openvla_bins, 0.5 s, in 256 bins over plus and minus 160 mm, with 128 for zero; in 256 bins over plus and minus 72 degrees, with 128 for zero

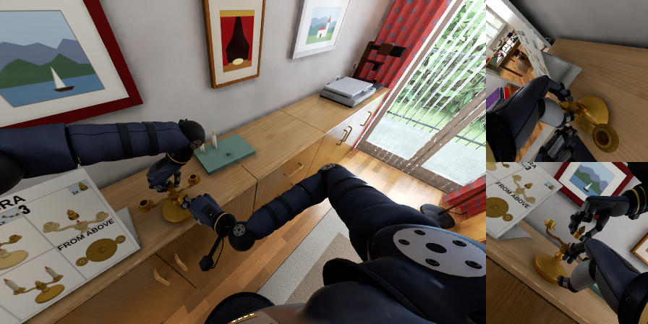R -178 170 559, -54 26 80, -60 -79 -15, 35, tips 15 22 124, 23 71 126, 7 71 126, -10 40 66, -21 39 60. L -242 78 535, -3 70 71, 96 -19 22, 19, tips 15 -28 124, 24 -62 125, 6 -62 126, -10 -43 56, -22 -41 51. Base. Camera 591, 2 -70 -71

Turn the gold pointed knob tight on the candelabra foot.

123 127 132 128 128 128 49 128 134 128 128 120 128 128 119 128 128 128 128 128 128 128 126 135 137 126 128 127 10 128 129 128 128 128 128 128 128 128 128 128 128 128 128 128 128 128 128
